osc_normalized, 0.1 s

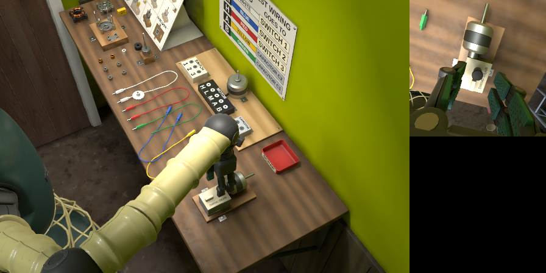R 696 -283 135, -1 -1 -100, 18 -98 0, 49. Camera 473 -914 1246, 17 57 -80, 95 -31 -2

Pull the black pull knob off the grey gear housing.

[0.001, 0.002, -0.055, 0.000, 0.000, 0.000, 0.35]
